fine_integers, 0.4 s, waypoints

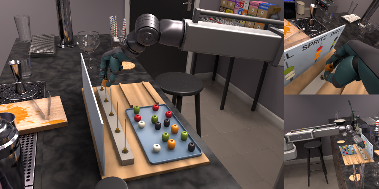R 753 -482 107, 30 2 -95, 7 -100 0, 14, tips 15 33 122, 24 62 123, 7 61 122, -8 29 66, -17 30 59. Base. Camera 1088 220 471, -50 -73 -47, -84 55 4
75310,-48165,10745,-30949,-1079,-4705,1421,1525,3269,12172,2358,6244,12272,658,6136,12237,-807,2879,6648,-1698,3049,5916,0,0,0

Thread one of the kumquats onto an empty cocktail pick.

75318,-48201,6131,-30957,-1081,-4711,10,1611,4042,11916,2279,5844,12183,631,5777,12128,-869,2898,6439,-1584,3062,6006,-6,-8,-1
